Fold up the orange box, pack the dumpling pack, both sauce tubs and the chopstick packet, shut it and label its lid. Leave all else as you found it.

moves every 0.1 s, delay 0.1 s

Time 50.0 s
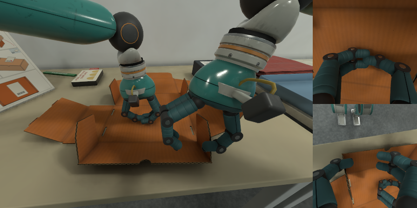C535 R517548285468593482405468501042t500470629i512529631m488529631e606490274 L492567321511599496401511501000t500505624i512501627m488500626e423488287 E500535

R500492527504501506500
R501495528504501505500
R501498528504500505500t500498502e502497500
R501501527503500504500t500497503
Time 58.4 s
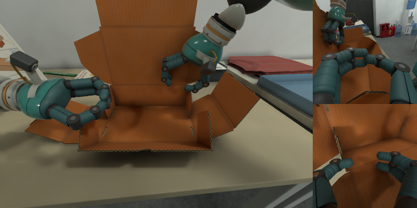C535 R517543332460588525409459498043t500469629i512530631m488529631e602487277 L478537300600509500498517402000t500505627i512498629m488498629e381515239 E500535

L501514501t500496498i500504498m500504498e505508496
Rt500491504 L501509501t500501500i500501500m500500501
Lt500504502i500497501m500497501
Rt500492505
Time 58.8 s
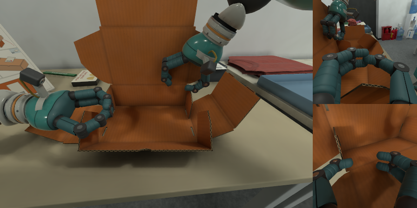C535 R517543332460588525409459498043t500469629i512530631m488529631e602487277 L479542300600507502501514401000t500505627i512499629m488498629e384520236 E500535

hold
Rt500492504
Rt500492504
L500501502t500495497i500504498m500504498
Lt500490494i500508495m500508495
Rt500492504 L500501502t500487492i500511494m500511494
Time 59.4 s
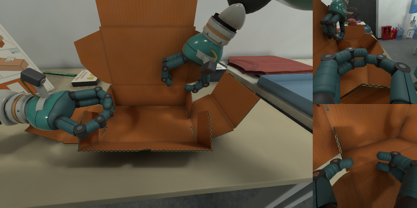C535 R517543332460588525409459498043t500469629i512530631m488529631e602487277 L479542300600507502501515401000t500506627i512497629m488497629e384520237 E500535

Lt500493496i500506497m500506497
Lt500498499i500502499m500502499
Lt500503502i500499501m500498501
Lt500504502i500497501m500497501
Rt500493504 L500501502i500498501m500498501
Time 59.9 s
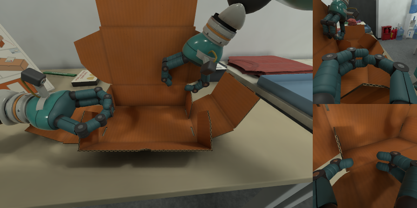C535 R517543332460588525409460498043t500469629i512530631m488529631e602487277 L479542300600507502501515401000t500505627i512498629m488498629e384520237 E500535

L501502506
L502502510
L502501514t500498499i500502499m500502499
L502501517t500492495i500507496m500507496
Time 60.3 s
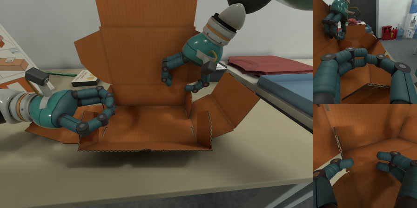C535 R517543332460588525409460498042t500470629i512530631m488529631e602487277 L479542302600507502501515401000t500507628i512496630m488496630e385521238 E500535

L502501518t500488491i500512493m500512493
L501502518500501500500t500491494i500508495m500508495
L500503519t500496498i500503498m500503498
L500505519t500501501i500499501m500499501
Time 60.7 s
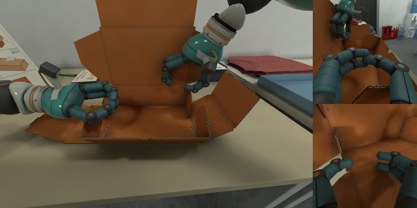C535 R517543332460588525409460498042t500470629i512530631m488529631e602487277 L480542309600507501500514401000t500504626i512500628m488500628e389521244 E500535

L500506519t500504502i500497502m500497502e515507510
Rt500493503 L501507518i500497501
L502508514t500502501i500498500
L502507511m500499500
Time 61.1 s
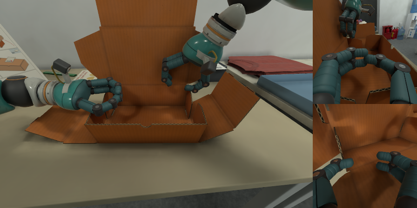C535 R517543332460588525409460498042t500470629i512530631m488529631e602487277 L480543317600507501500514401000t500507628i512497630m488497630e394522249 E500535

Rt500492504 L502506507t500497499i500502499m500502499
L502505503t500492495i500507496m500506496
Lt500488491i500510493m500510493
Lt500493495i500507496m500506496
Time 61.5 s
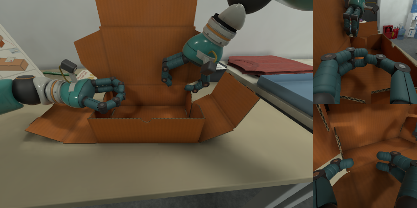C535 R517543332460588525409460498042t500470629i512530631m488529631e602487277 L481544320600508501499514401000t500506627i512497629m488498630e397522252 E500535

L500503501t500498499i500502499m500502499
Lt500503502i500498501m500498501
R500513498t500493504 Lt500504502i500497501m500497501
R500510498 Li500498501m500498501
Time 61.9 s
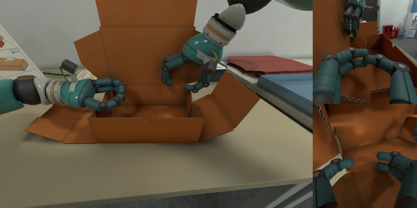C535 R517543332460588525409459498042t500470629i512530631m488529631e602487277 L481544320600508501499514401000t500506627i512498629m488498629e397522252 E500535

R501505497498500502500
R504498495497500502500 Lt500501501
R508491492495499501500 Lt500497499i500502499m500502499
R516481489492497500500 Lt500492495i500507496m500507496
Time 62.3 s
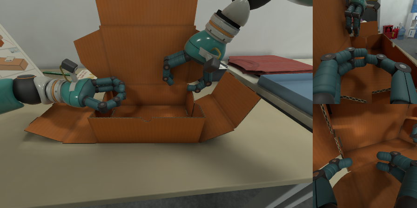C535 R518542330460589522409459499046t500466632i512530631m488529631e603486277 L481544320600508501499514401000t500508628i512496630m488496630e397522252 E500535

R524474487489496499500t500501499 Lt500488492i500510493m500510493
R533473485488495499500t500505498
R542477485488495500500t500505497e523480485 Lt500490494i500508495m500509495
R549482488492497503500t500504498
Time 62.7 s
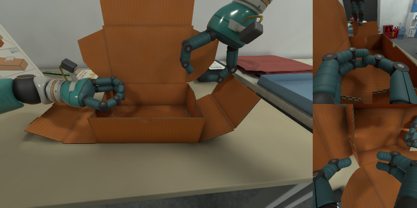C535 R530531324460592506408460499046t500466631i512530631m488529631e609480274 L481544320600508501499515401000t500503625i512499628m488499628e397522252 E500535

R553487492496498507500
R552499495497499513500 Lt500493496i500507496m500507496
R547510498498499520500 Lt500494496m500506496
R538525499499499528500 Li500506496
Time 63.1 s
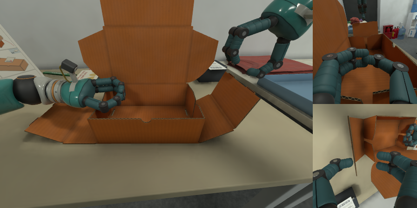C535 R552527320447585500415447499043t500469630i512530631m488529631e623476261 L481544320600507501499515401000t500503626i512499628m488499629e397522252 E500535

R528535500499500532500 Lt500494496
R516541500500501528500e498544485
R505540500500500522500e490541493 Li500507496
R496533500500500515500e486534499
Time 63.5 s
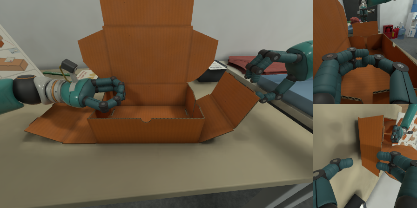C535 R561540320417556499444417500043t500469630i512530631m488529631e627491250 L481544320600508501499514401000t500503626i512499628m488499629e397522252 E500535

R493526500500500509500e487525501
R495514500500500504500e493512501
Li500506496
hold
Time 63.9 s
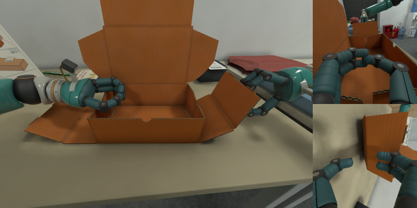C535 R560549320411545499455411500043t500469630i512530631m488529631e622502250 L481544320600508501499515401000t500503626i512499629m488499629e397522252 E500535

R500501500
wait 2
R499500499
hold
R500500500
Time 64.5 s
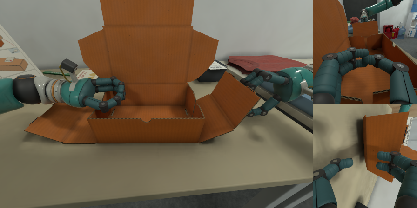C535 R559549320411545499455411500043t500469630i512530631m488529631e622502250 L481544320600508501499515401000t500503626i512499629m488499629e397522252 E500535

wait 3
L500504499499500499500
L500504499498500499500
L500504499497500499500
hold
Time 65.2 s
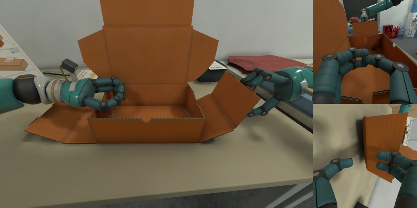C535 R559548320411545499455411500043t500469630i512530631m488529631e622502250 L481544320600508500499513401000t500503626i512499629m488499629e397522252 E500535

hold
L500505499498500499500
L499506499
L499506499498500498500
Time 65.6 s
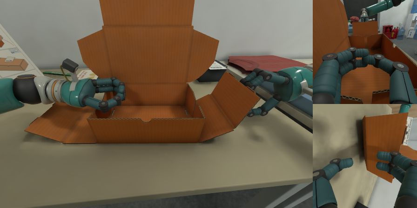C535 R559548320411545499455411500043t500469630i512530631m488529631e622502250 L481544320600508500500511401000t500503626i512499629m488499629e397522252 E500535

L499506500
hold
hold
L499507500498500499500
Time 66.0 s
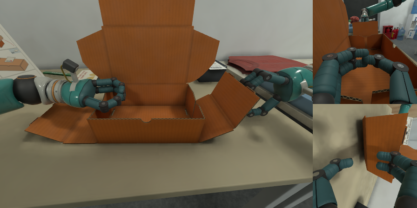C535 R559549320411545499455411500043t500469630i512530631m488529631e622502250 L481544320600508501500511401000t500503626i512499629m488499629e397522252 E500535

hold
L500508500
hold
L499508500
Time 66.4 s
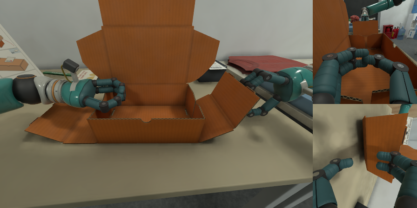C535 R559549320411545499455411500043t500469630i512530631m488529631e622502250 L481544320600509501500511401000t500503626i512499629m488499629e396522252 E500535

hold
hold
L499508500
R500500501 L499509500
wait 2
L499510500
hold
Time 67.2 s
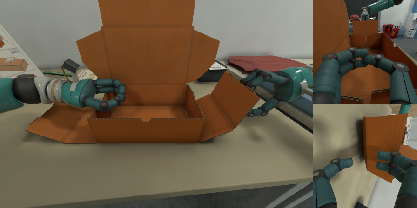C535 R559549320411545499455411500043t500469630i512530631m488529631e622502250 L481545320599510501500511401000t500503626i512499629m488499629e396522252 E500535

hold
R492500501
R484500501
R476500501
R471499500500500501500
